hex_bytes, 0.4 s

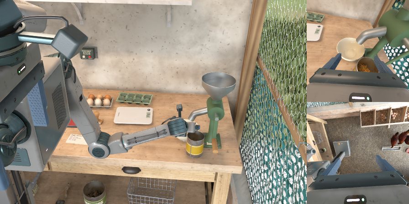R -166 254 307, 0 100 0, -9 0 -100, 110. L 166 898 1226, 31 56 77, 95 -14 -27, 103. Camera 1897, 0 53 85, 100 0 0

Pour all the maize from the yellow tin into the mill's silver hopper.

8028038018008008000006CC97973F7DEAA3963113
